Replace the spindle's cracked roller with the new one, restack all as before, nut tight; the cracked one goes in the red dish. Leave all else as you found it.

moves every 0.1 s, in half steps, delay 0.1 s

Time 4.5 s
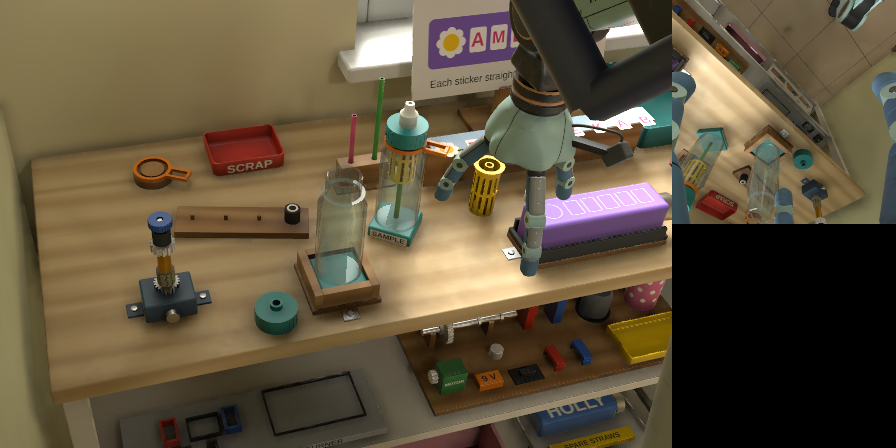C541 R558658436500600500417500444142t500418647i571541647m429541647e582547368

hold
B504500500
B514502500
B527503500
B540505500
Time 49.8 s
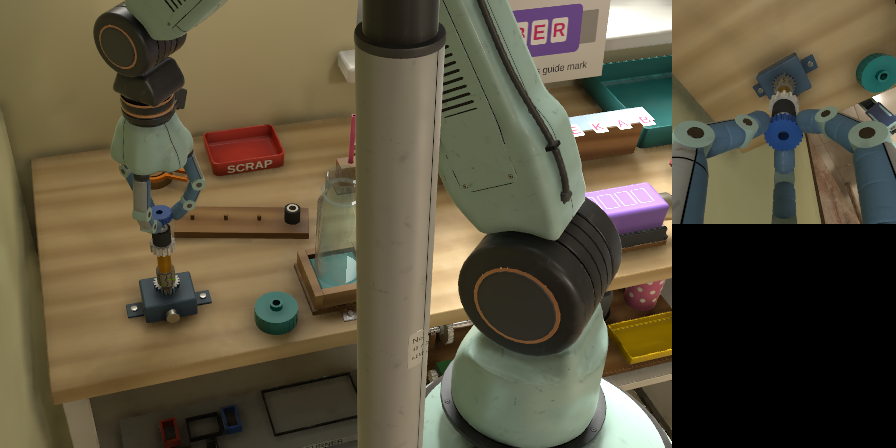C541 R455681458500600500575500434024t500479646i518509646m484510645e512561426

R498476503500506500500
R491468508500516500500
R476482517500524500500i490495496m509494496
R459514529500526500500
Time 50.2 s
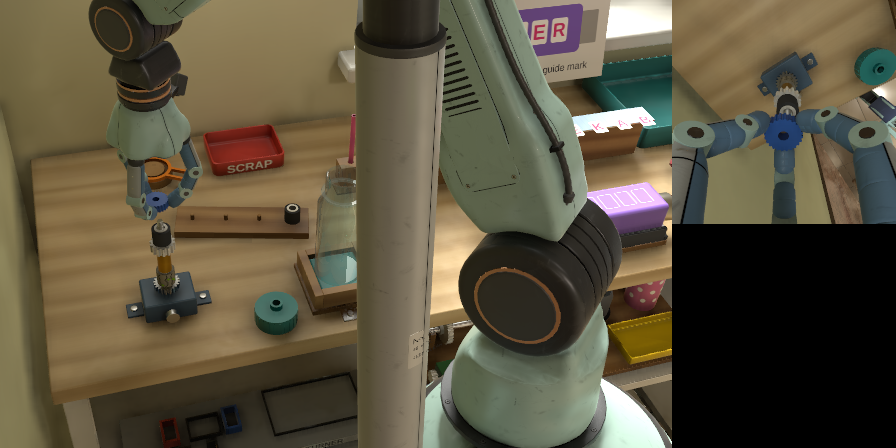C541 R453676460500600500567500426024t500479646i518509646m484510646e512561425

R450544542500530500500
R445560554500534500500
R450564560500534500500
R457564565500536500500
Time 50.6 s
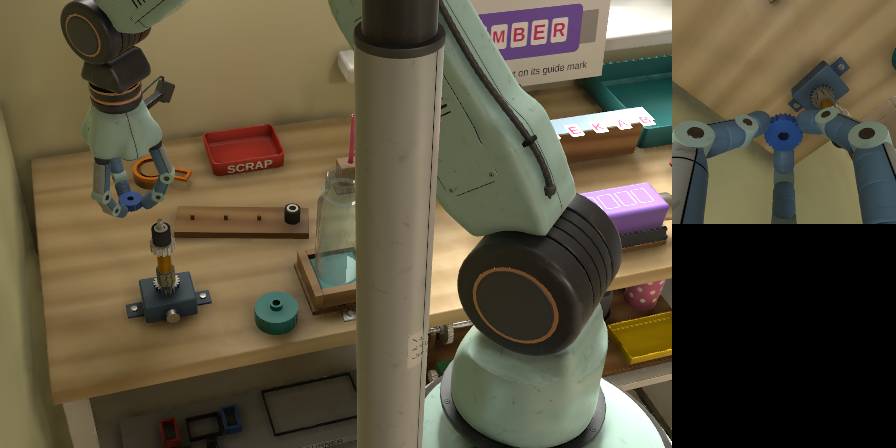C541 R442687471500600499548499412024t500479646i518510646m483509646e501573434

R468566571502536501500
R475566574502536501500
R484566579502536501500
R493564581502536501500
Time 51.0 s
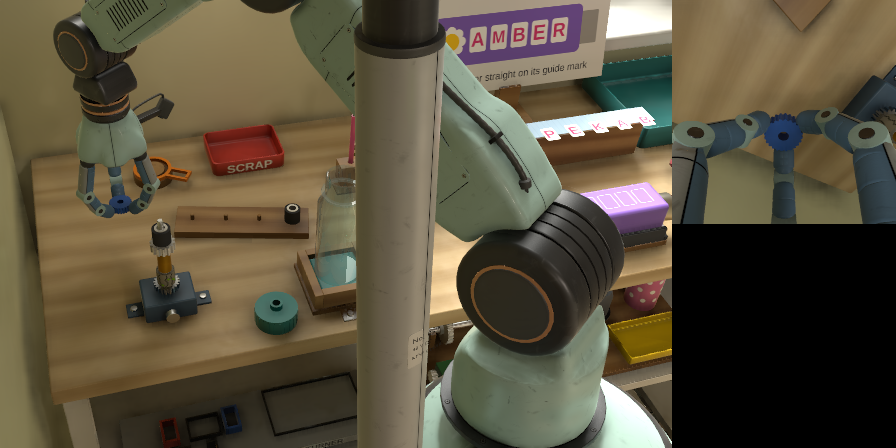C541 R436701487501600499522499403024t500479646i518510646m483509646e493589445

R500566571502534501500
R504570554502532501500
R501560531502524501500
R500544513502512501500
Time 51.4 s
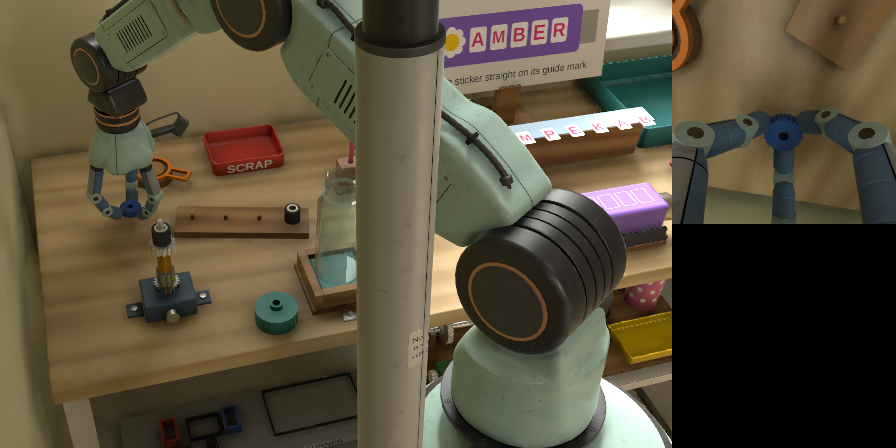C541 R436716499500600499499499400024t500479646i518510646m483509646e490603453

R500526503502504501500
hold
hold
hold
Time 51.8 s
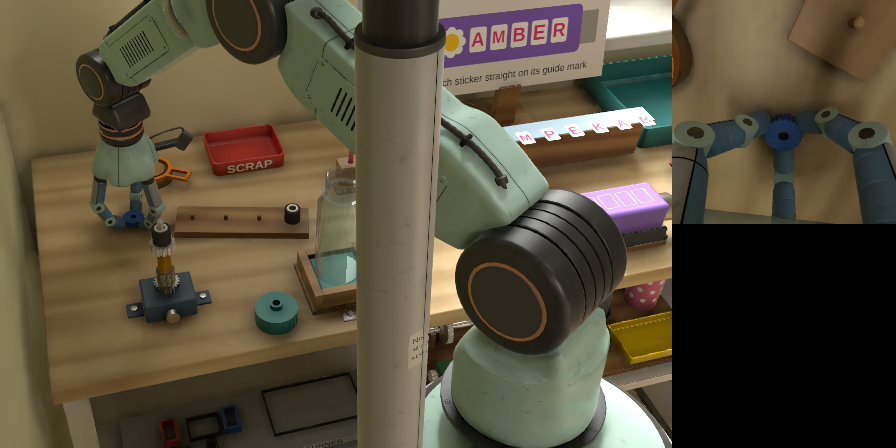C541 R436719500500600500497500400024t500479646i518510646m483509646e490605453

Rt500504499i495497498m505497498
Rt500499500i499500500m501500500
Rt500498500i502501500m498501500
Rt500496500i504502500m496502500
Rt500496500i504502500
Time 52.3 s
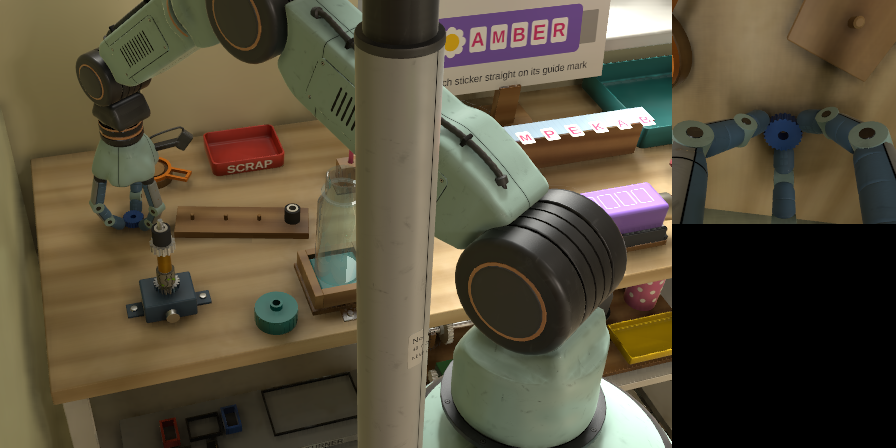C541 R436719500500600500498500400027t500478646i519510646m482510646e490605453

Ri503502500m496502500
Ri502502500m497502500
Rt500499500m497502500
R500490500i501501500
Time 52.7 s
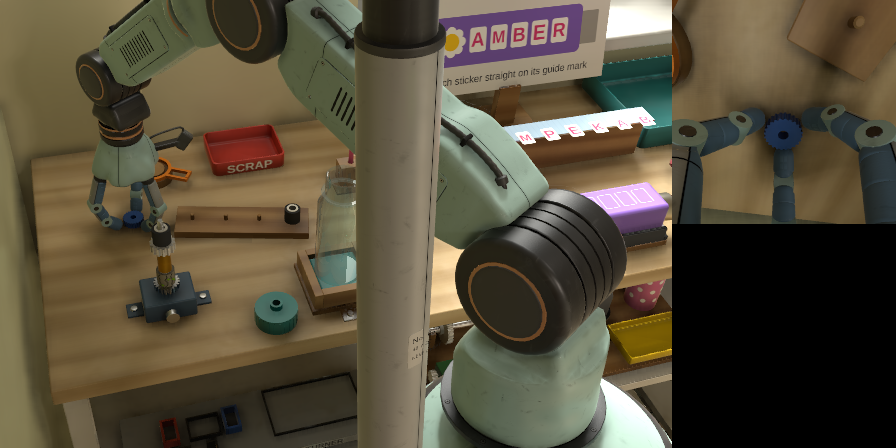C541 R436719500500600500498500400036t500474646i523513646m478512646e490605453

R500470500500502500500t500499500
R512452491500508500500
R531442476500516500500
R548436461500522500500
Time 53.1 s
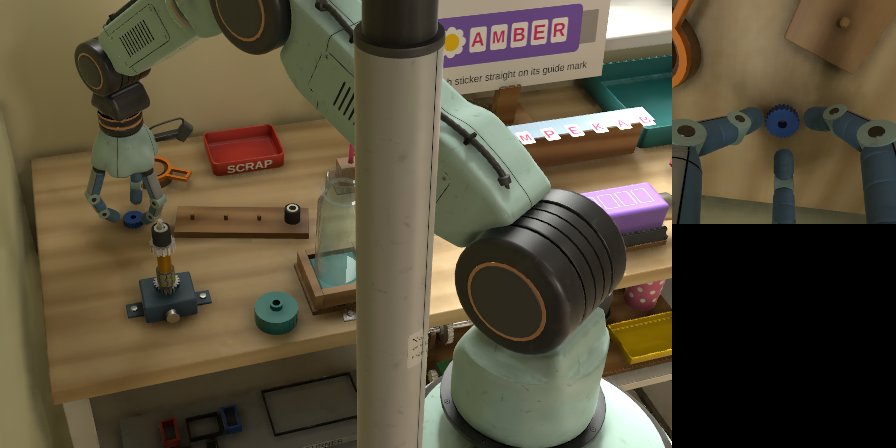C541 R437713499500600500495500400038t500473646i523513646m477513646e491600452

R557432450498524499500
R555432439498526499500
R549432434498528499500
R540430430498528499500
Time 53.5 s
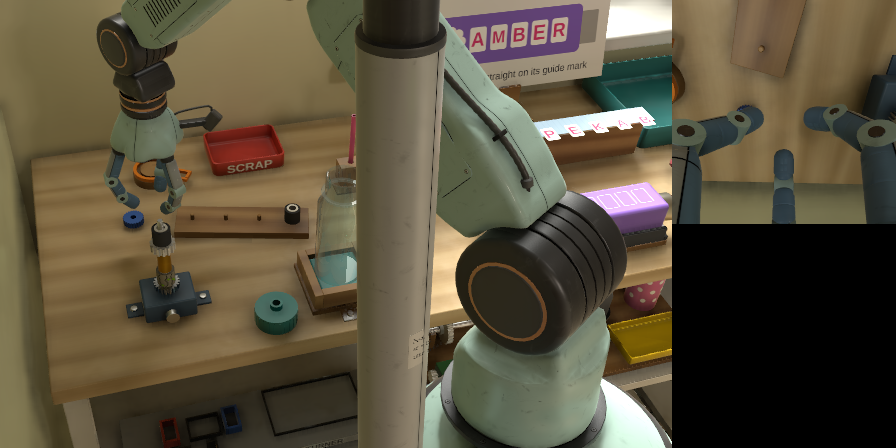C541 R448699488499600500478500403038t500473646i523513646m476513646e500581445

R531432425498528499500
R519434421498528499500
R510434419498526499500
R504448427498524499500
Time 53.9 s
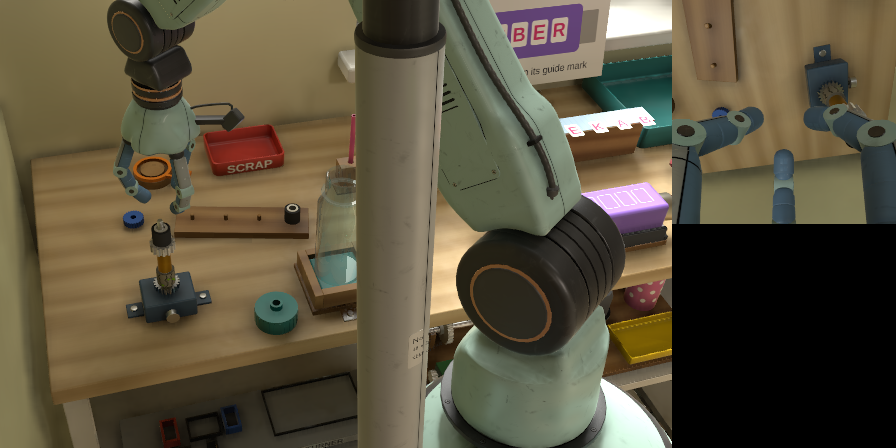C541 R455684472499600500457500410038t500473646i523513646m476513646e509566433

R498470440498522499500
R496504459498518499500
R498540480498512499500
R499556494498508499500
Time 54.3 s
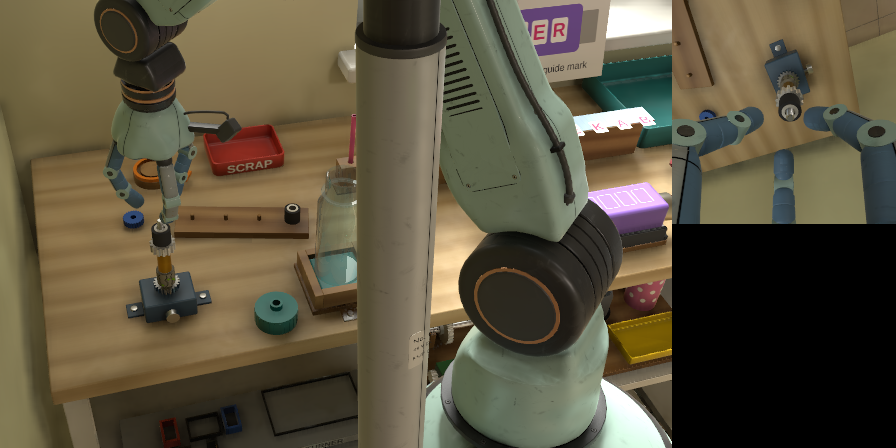C541 R455678459499600501443500418038t500473646i523513646m476513646e513560425

R500548500
R500528500
R500512500
hold
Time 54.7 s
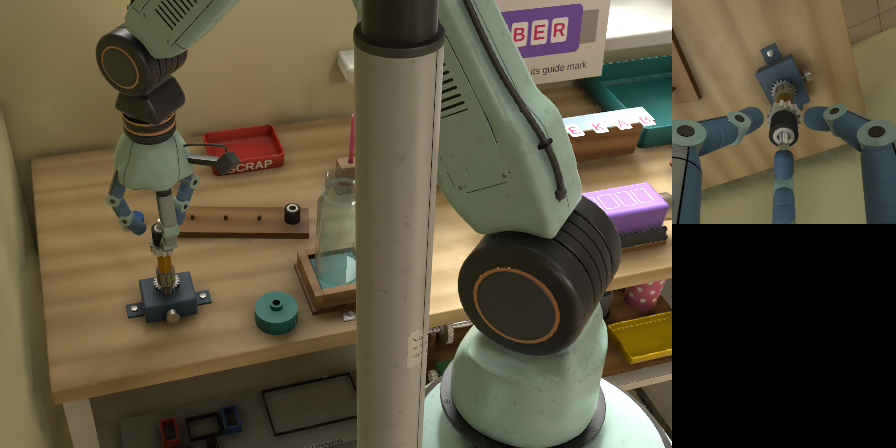C541 R455688458500600500440500420038t500473646i523513646m476513646e509564428

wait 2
Rt500504500i496498500m504498500
hold
Rt500504500
Rt500504500i496498500m504498500
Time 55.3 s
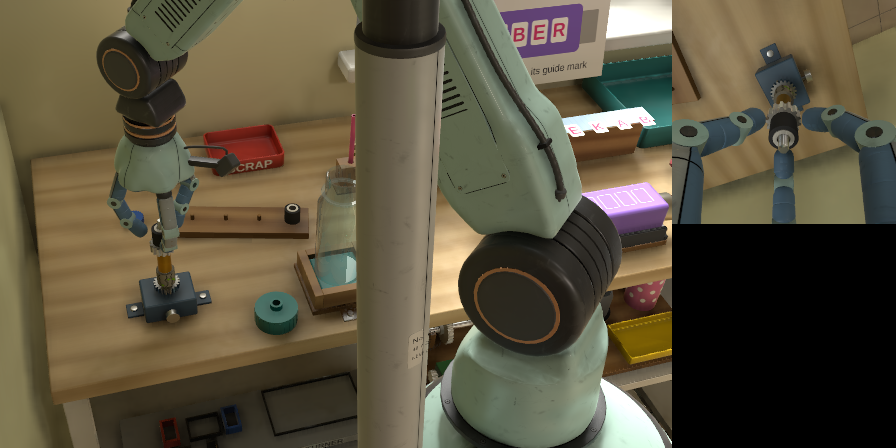C541 R455688458500600500440500420033t500475646i521512646m479512646e509564428

Rt500504500i496498500m504498500
Rt500504500i496498500
Rt500504500i496498500m504498500
Rt500504500i496498500m504498500
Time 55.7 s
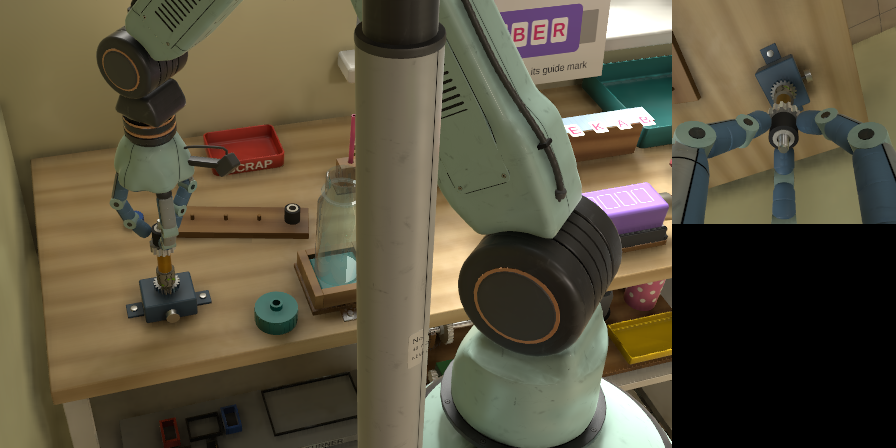C541 R455688458500600500440500420023t500480646i517510646m483510646e509564428

Rt500502500i498499500m504498500
Rt500502499i497498498m503498498
Rt500505498i492495496m507496496
Rt500508496i489493494m510494494
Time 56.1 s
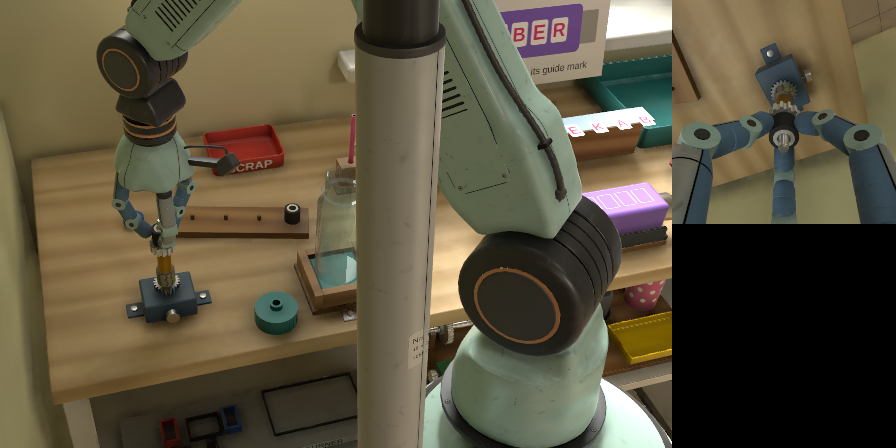C541 R455688458500600500440500420021t500482647i516509647m484509647e509564428

R500492500
R500478500
R500462500
R500450500
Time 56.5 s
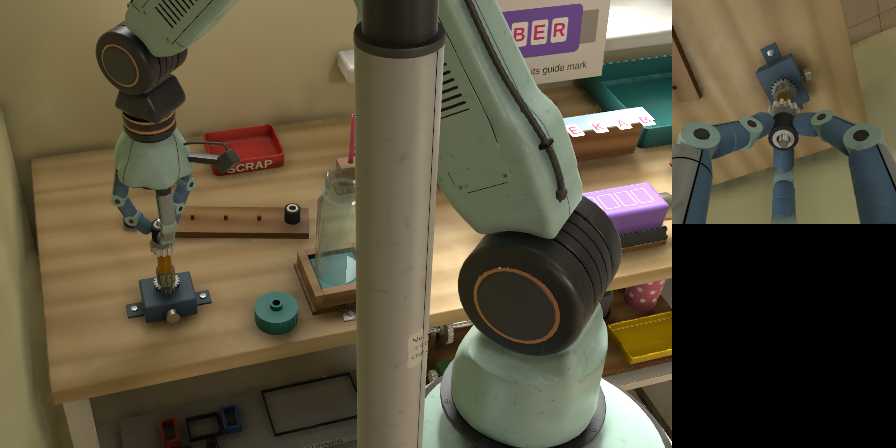C541 R455685458500600500440500420019t500482646i515509646m485509646e511562426

R495452504
R487470513
R472498526500502500500
R455528541500504500500
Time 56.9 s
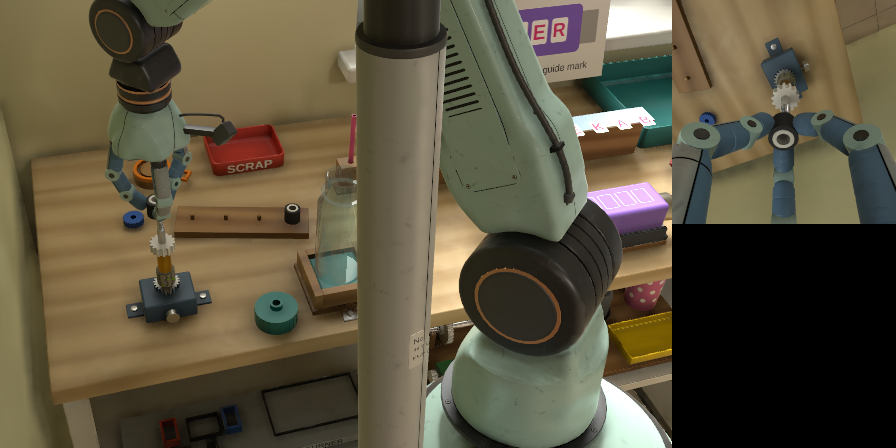C541 R454676460500600500440500420019t500482646i515509646m485509646e513560425

R444546553500504500500
R437552558500504500500
R437558558500504500500
R443566554502504501500
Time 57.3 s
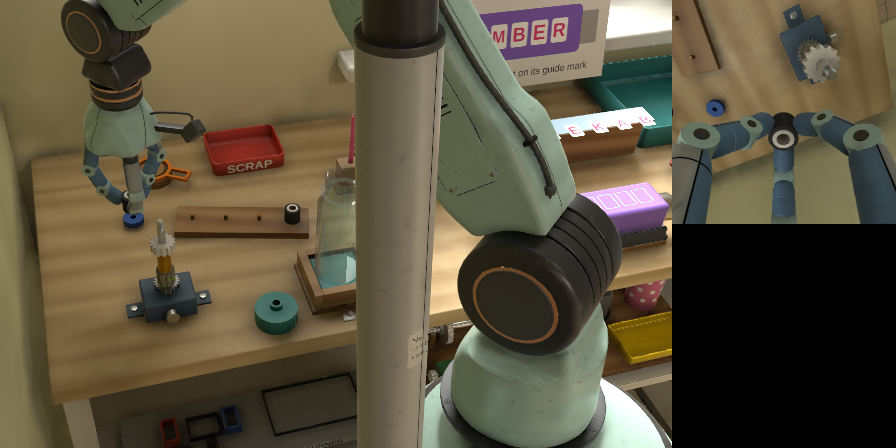C541 R443684470500600500438500421019t500482646i515509646m485509646e502571433

R450576548502506501500
R459586539
R471592528500504503500
R482588516500504503500
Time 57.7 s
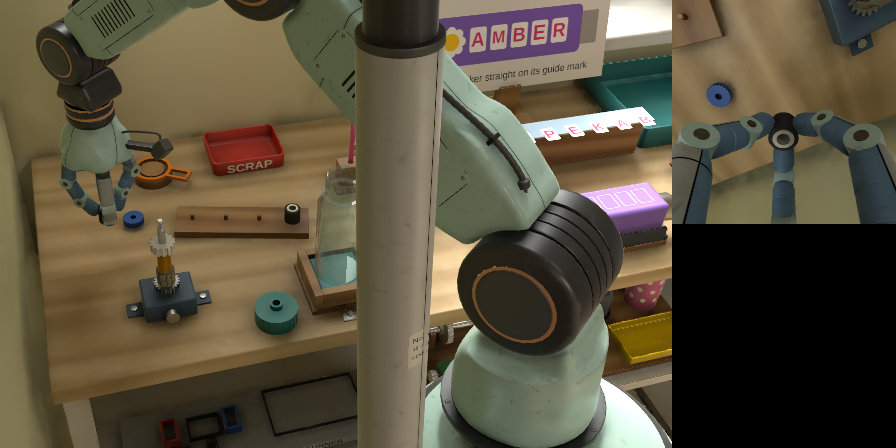C541 R432701481501600499436500424019t500482646i515509646m485509646e491588441

R492572507502504501500
R498548503
R500526500
R500510500
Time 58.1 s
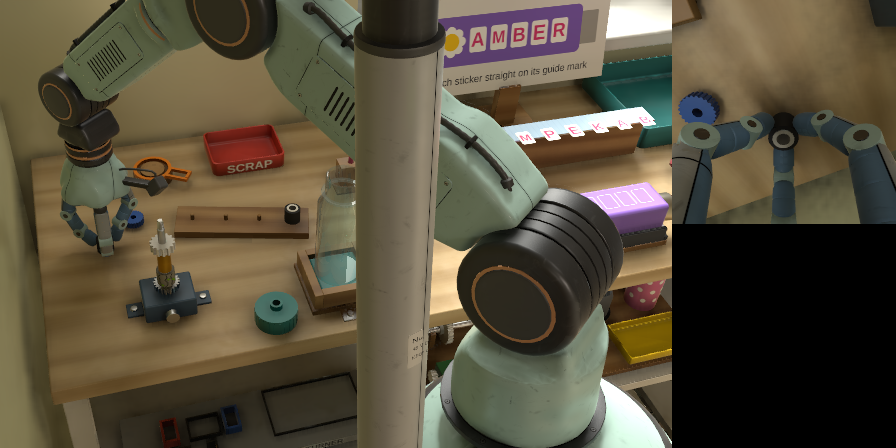C541 R429717483500600499434500425019t500482646i515509646m485509646e486600445

hold
R500500500
hold
Rt500504499i495497498m505498498
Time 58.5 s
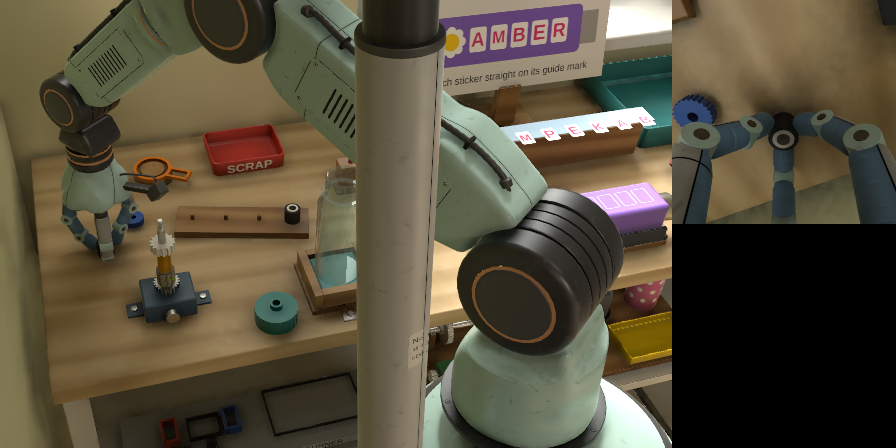C541 R429717483500600500434500425019t500482646i515509646m485509646e485600445

Rt500499500i499500500m501500500
Rt500498500i502501500m498501500
Rt500496500i504502500m496502500
Rt500492500i508505500m493504500
Rt500492500i508504500m493504500
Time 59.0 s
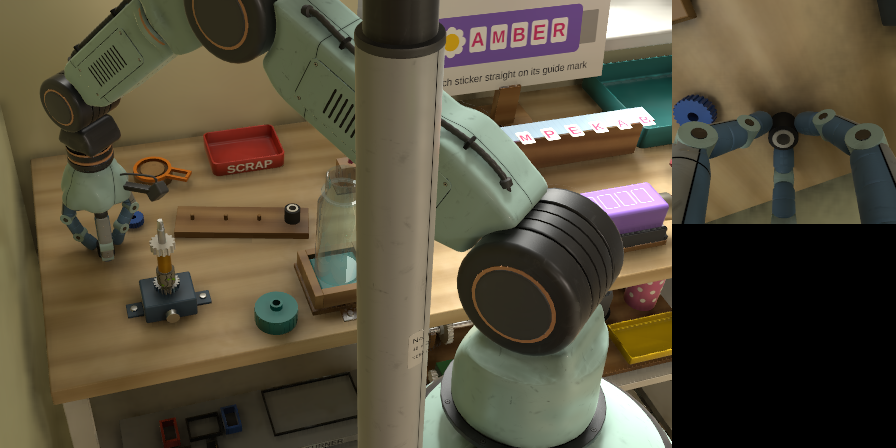C541 R429717483500600500434500425023t500480646i516510646m483510646e485600445

Rt500495500i506503500
hold
R500490500
R500472500
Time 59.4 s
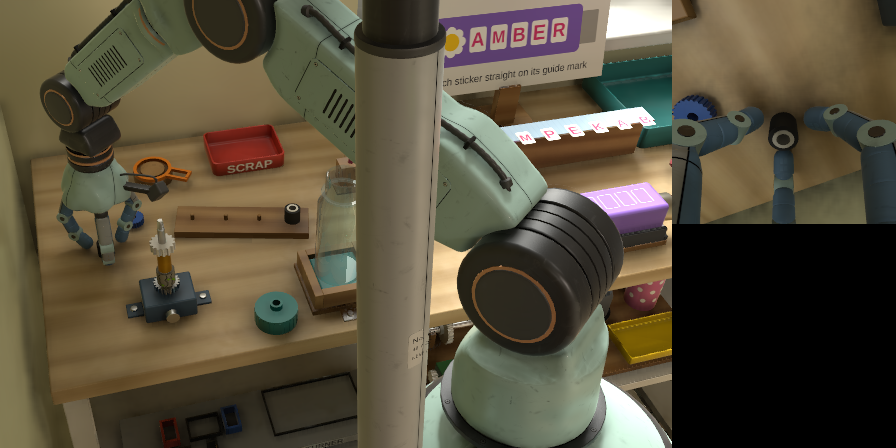C541 R429717483500600500434500425039t500473646i524514646m476513646e486600445

R502446497
R505422494
R515408487
R526406477
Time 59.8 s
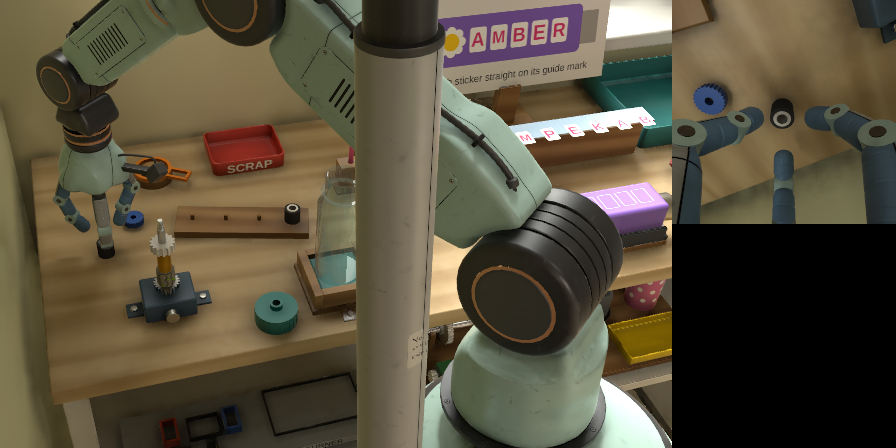C541 R430704482500600500434500425039t500473646i524514646m476514646e490589442

R537414465
R547424456
R556434447
R560444443
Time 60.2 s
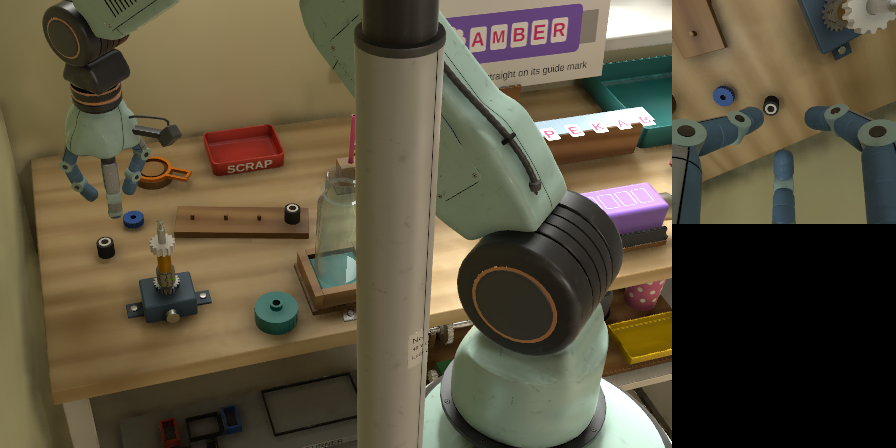C541 R438688475499600500434500425039t500473646i524514646m476514646e498576436

R561454441
R561462444
R548484454
R532516469
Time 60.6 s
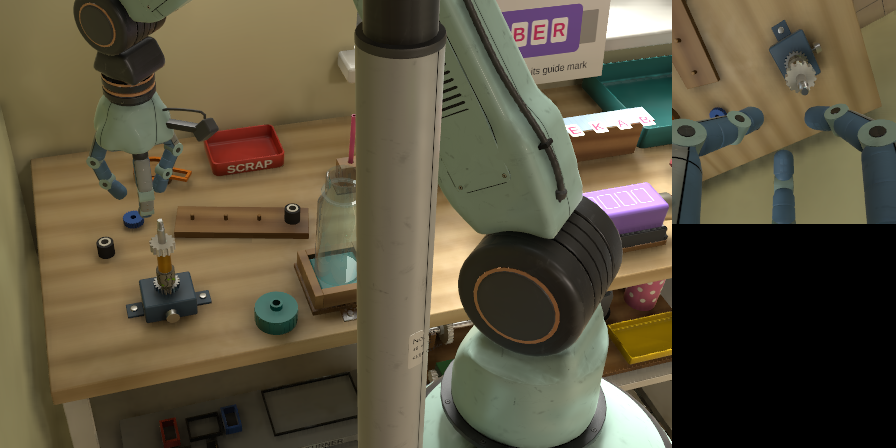C541 R451677463499600500434500425039t500473646i524514646m476514646e511562427

R514546485
R505566496
R502566501
R500548500
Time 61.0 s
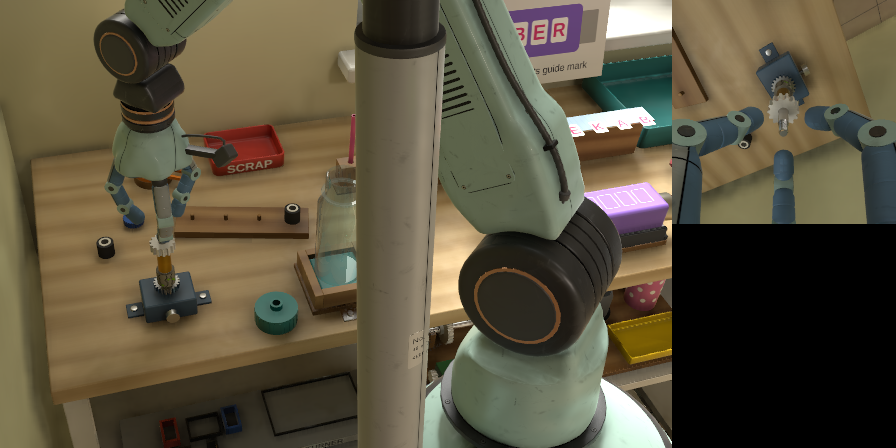C541 R455687459500600500434500425039t500473646i524514646m476514646e508564428

R500528500
hold
R500502500
hold
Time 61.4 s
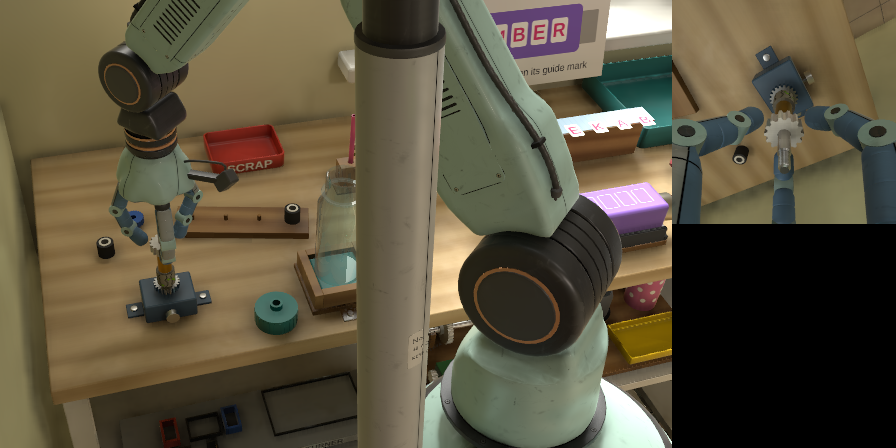C541 R455692459500600500434500425039t500473646i524514646m476514646e506566429

hold
Rt500505500i496498500m504498500
hold
Ri496498500
Rt500505500i496498500m504498500
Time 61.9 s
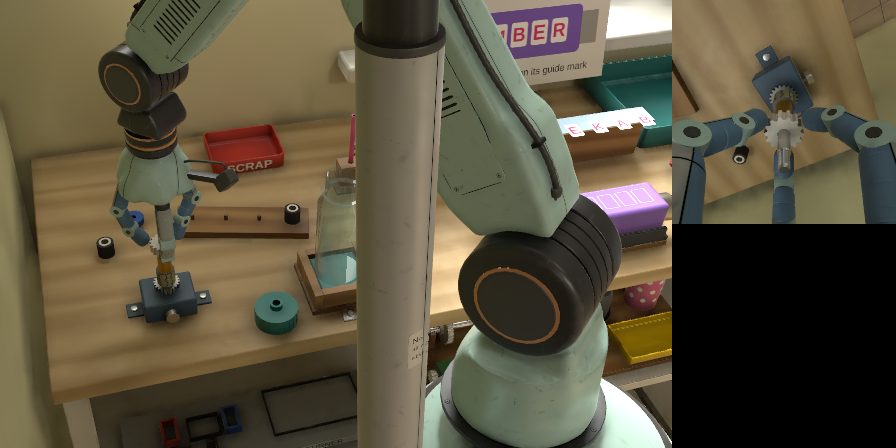C541 R455692459500600500434500425032t500477646i521512646m479512646e506566429

Ri496498500m504498500
Rt500505500i496498500
Rt500501499i498499499m501499499
Rt500504498i494496497m505497497
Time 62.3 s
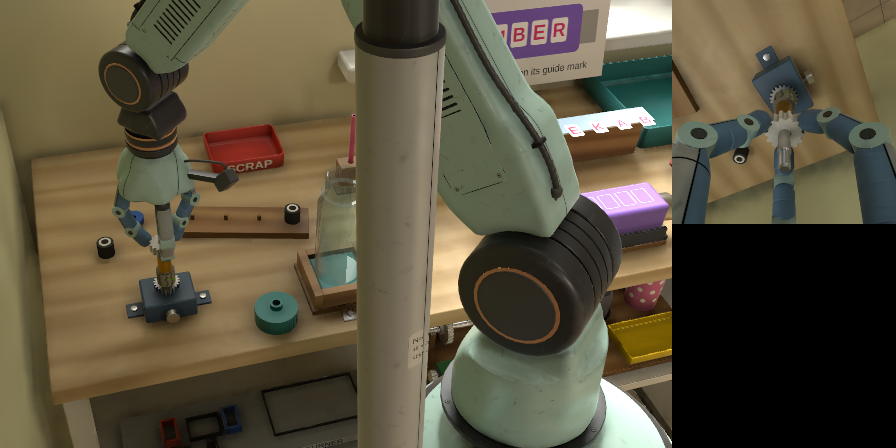C541 R455692459500600500434500425027t500479647i519511647m481511647e506566429

Rt500508496i490494495m510494495
Rt500509496i489493495m511494495
R500490500i490494495
R500472500
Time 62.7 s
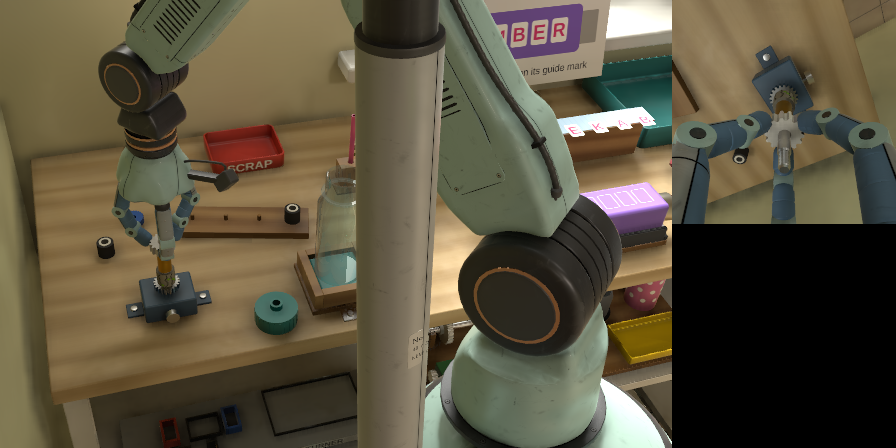C541 R455692459500600500434500425025t500480646i518510646m482510646e506566429

R500452500
R500434500
R503432502500506500500
R511448509500514500500
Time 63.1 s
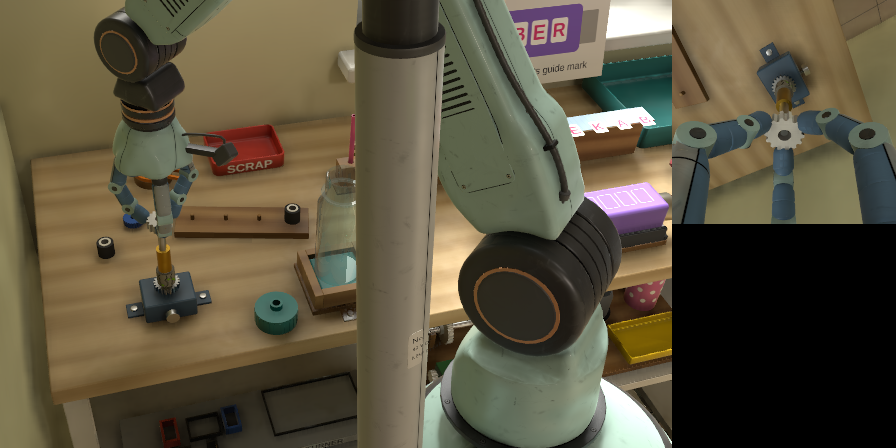C541 R455679459500600500432500426025t500480646i518511646m482510646e513560425

R521484519500520500500
R532522530500524500500
R542550540500526500500
R549564548500526500500
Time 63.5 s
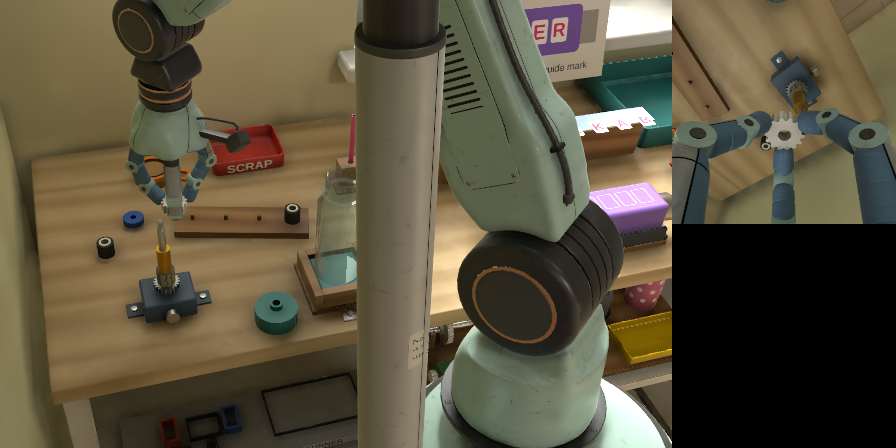C541 R461680464499600500422500437025t500480646i518511646m482510646e515559426

R552572551500528500500
R552574548500528500500
R545578543501528498500
R537586537501530498500
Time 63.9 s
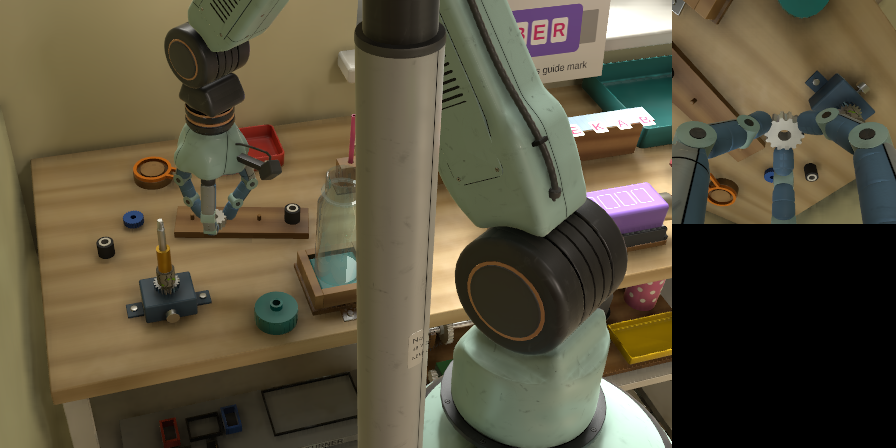C541 R472696474499600500411499454025t500480646i518511646m482510646e513565435

R528588527500530500500
R518584516502526501500
R509568507502520501500
R503546502
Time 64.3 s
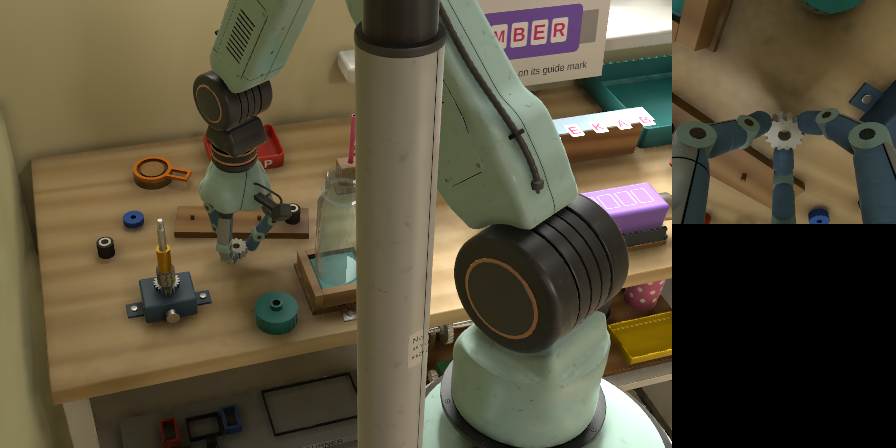C541 R477714479500600500404500473025t500480646i518511646m482510646e508575446

R500526500501504498500
hold
hold
R500500500i491493496m510495496
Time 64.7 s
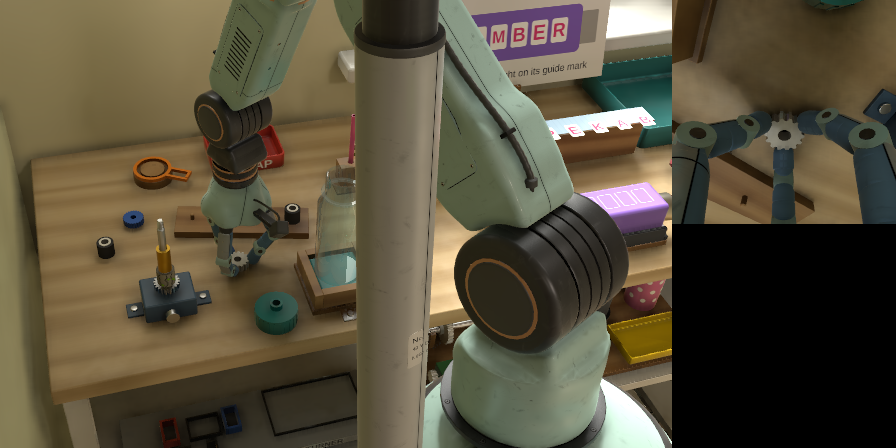C541 R477719479500600500403500477025t500480646i518511646m482510646e506580449

hold
Rt500504498i495496498m505498498
Rt500499500i499500500m500499500
Rt500498500i502501500m498501500
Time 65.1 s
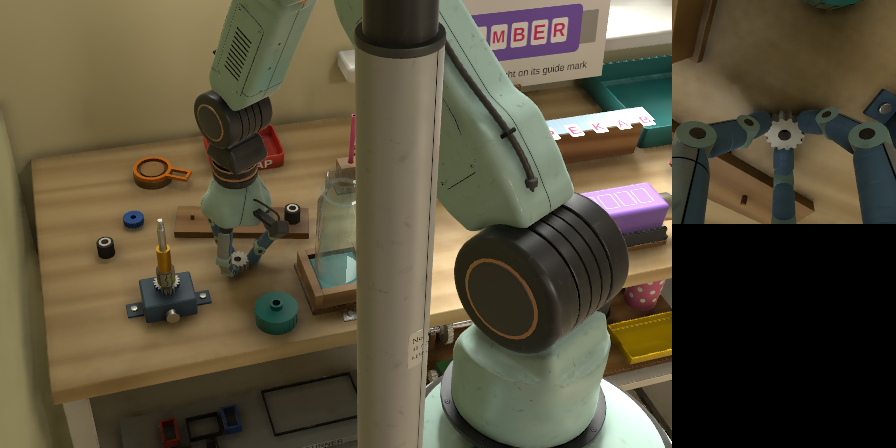C541 R477719479500600500403500477026t500480646i518510646m481510646e506580449

Rt500496500i503502500m496502500
Rt500496500i504502500
Ri503502500m497502500
Rt500497500i503502500
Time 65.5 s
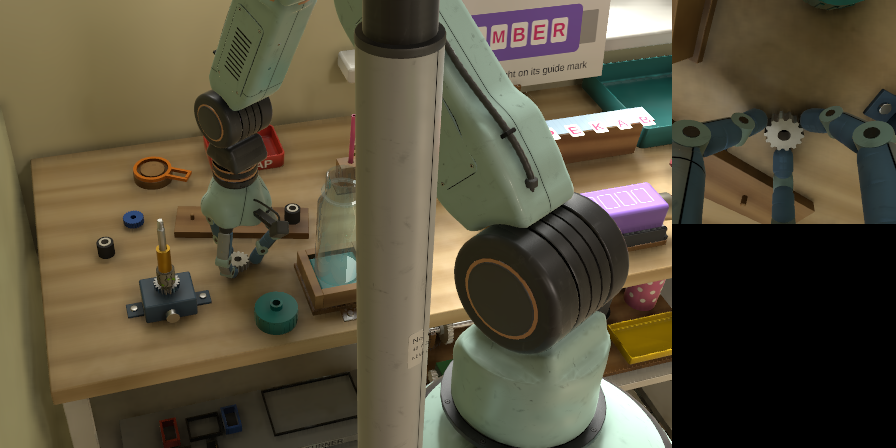C541 R477719479500600500403500477033t500475646i521512646m478512646e506580449

Ri502501500
R500490500m499501500
R500474500
R499456489
R498442470
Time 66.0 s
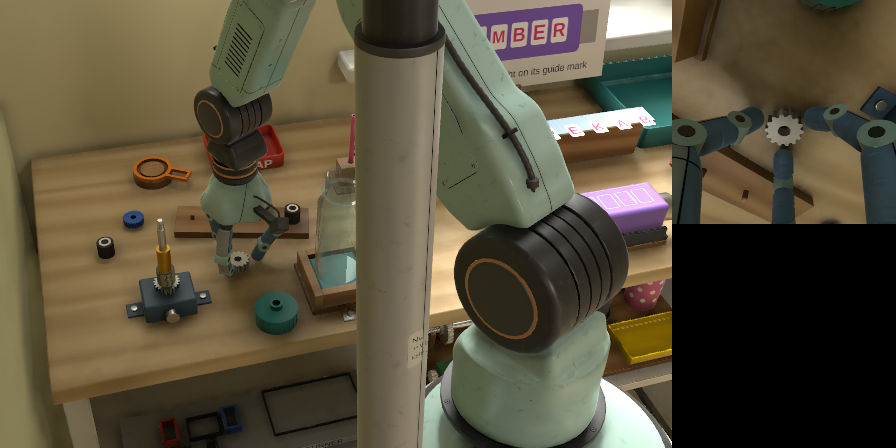C541 R477715479500600500403500477038t500473646i523514647m476513646e508576446

R490434454
R486430443
R477428442t500499500
R469426448
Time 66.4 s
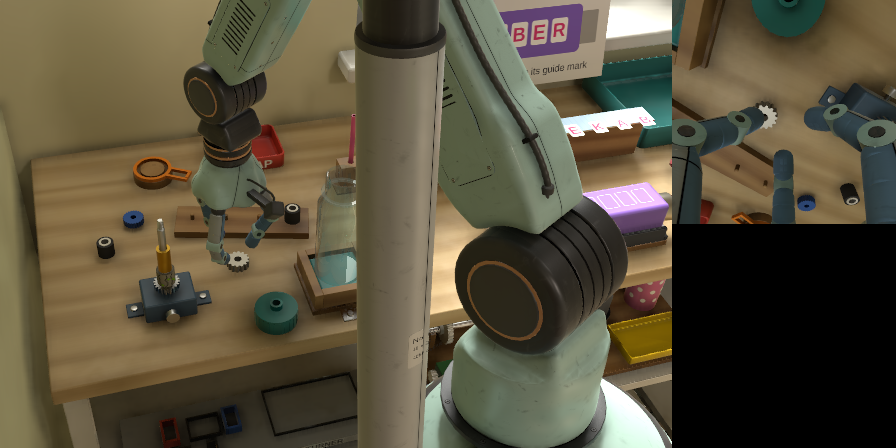C541 R475701469500600501403500477038t500473646i523514647m476513646e512565434

R458424457
R449424468
R444428477
R443436486
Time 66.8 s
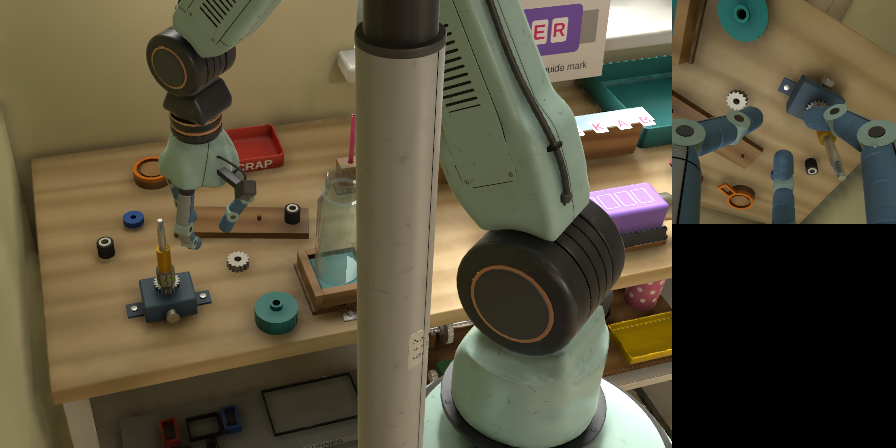C541 R467686461500600501403500477039t500472646i523514647m476513646e515560427

R451458492499500502500
R464490497
R478526498
R490558500
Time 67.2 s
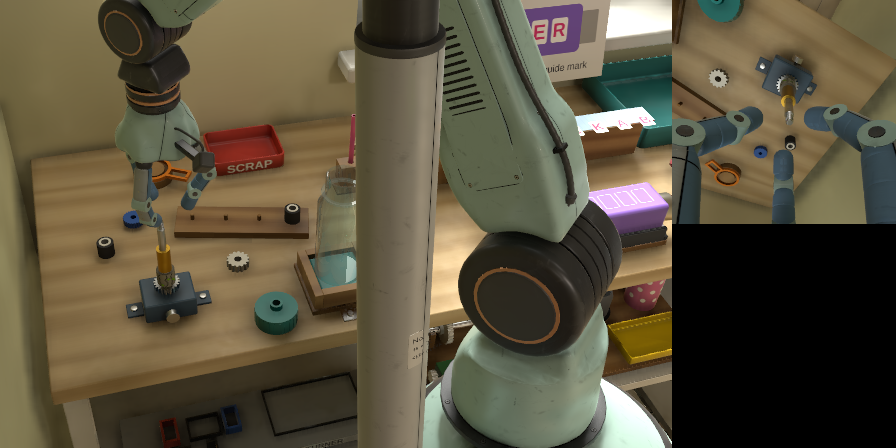C541 R456677458500600500403500477039t500472646i523514647m476513646e514559424

R499576502
R500576503
R500564500
R501546498
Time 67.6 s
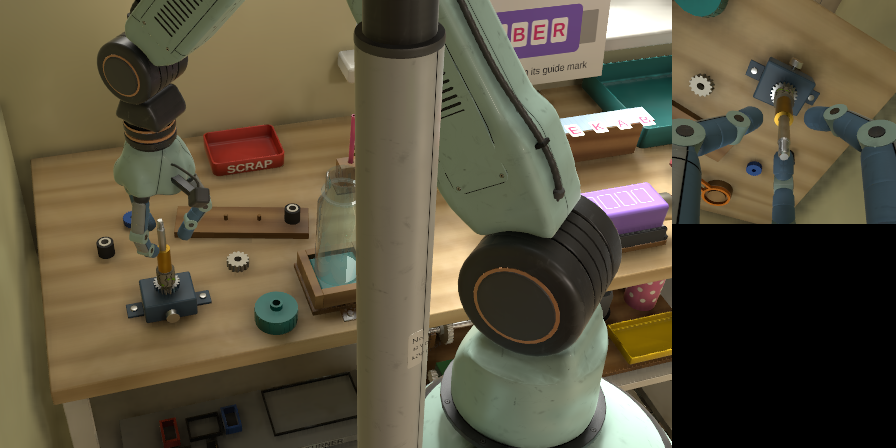C541 R455691459500600500403500477039t500472646i523514647m476513646e507565429

R501526498
R500510500
hold
hold
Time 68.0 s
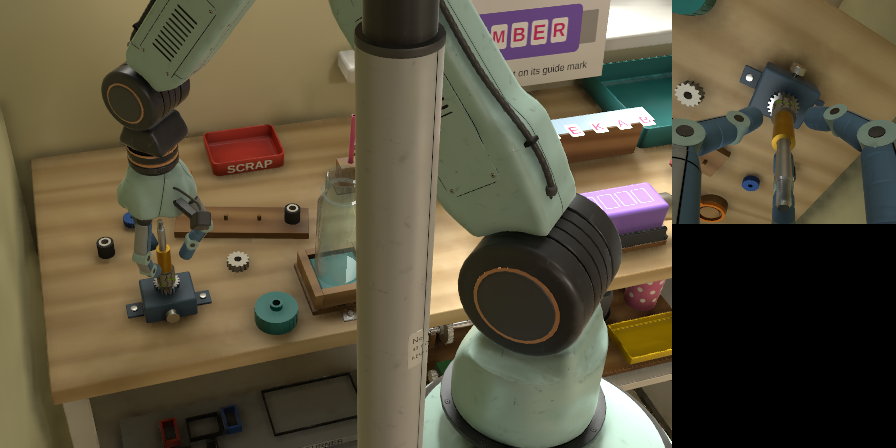C541 R455698459500600500403500477039t500472646i523514647m476513646e504569431

Rt500504500i496498500m504498500
hold
Rt500504500i496498500
Rt500504500i496497500m504498500
Rt500504500i496497500
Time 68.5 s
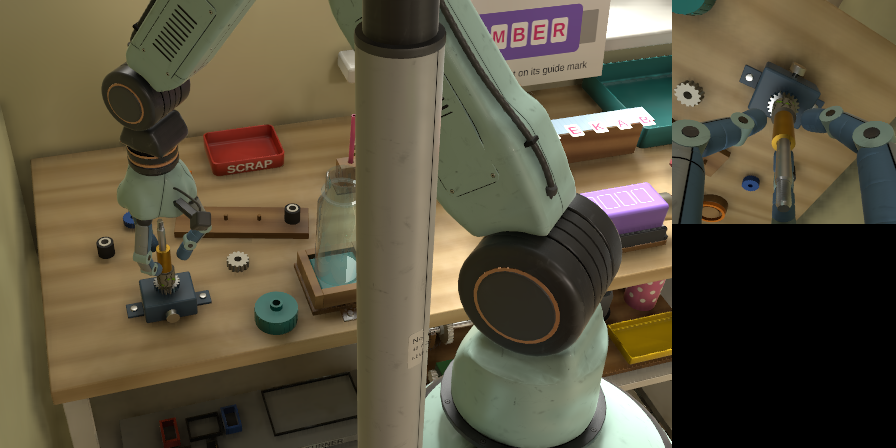C541 R455698459500600500403500477031t500476646i520512647m479512646e504569431

Rt500504500i496497500m503498500
Rt500504500i496498500m504498500
Rt500504500i496498500
Rt500504500i495498500m504498500
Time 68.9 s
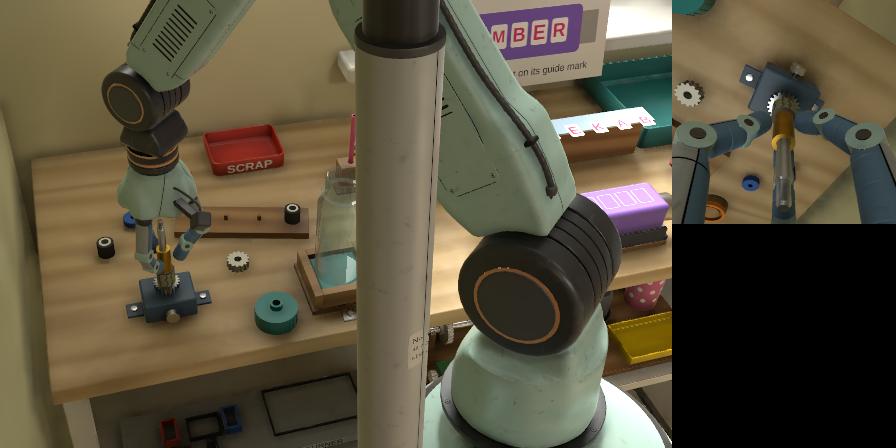C541 R455698459500600500403500477022t500481646i516509647m483510646e504569431

Rt500504500i495498500m504498500
Rt500504501i495497500
Rt500499500i499499499m500501500
Rt500503498i495497497m504498498
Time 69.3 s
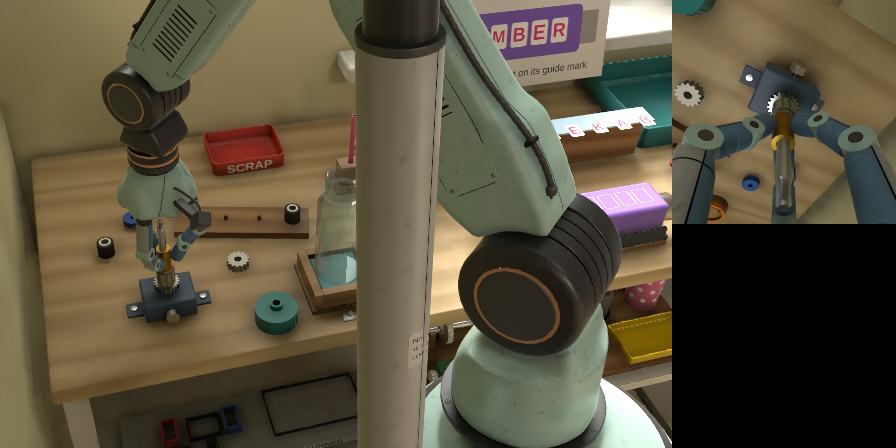C541 R455698458500600500403500477015t500484647i513508648m486508647e504569431

Rt500506496i491494494m508495495
R500498500t500509496i488493493m511493494
R500480500m510494495
R500460500t500506497i491495495m507495496
